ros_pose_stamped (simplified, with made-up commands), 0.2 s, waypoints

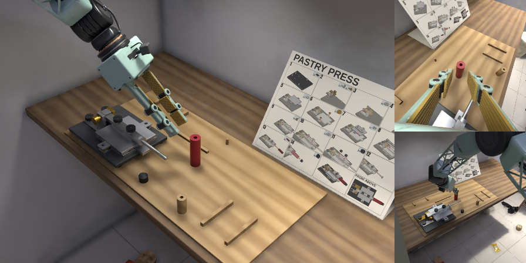R 1029 -122 139, 27 -58 -77, -91 -42 0, 43. Base. Camera 382 -864 844, 56 57 -60, 71 -70 0
pose: {position: {x: 1.0293, y: -0.1217, z: 0.1391}, orientation: {x: 0.791, y: -0.507, z: 0.289, w: 0.184}}
gripper: {position: 0.0433}
base: {forward: 0.0000, left: 0.0000, turn_left: 0.000}

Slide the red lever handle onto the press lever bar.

pose: {position: {x: 1.0342, y: -0.1325, z: 0.1248}, orientation: {x: 0.791, y: -0.507, z: 0.290, w: 0.184}}
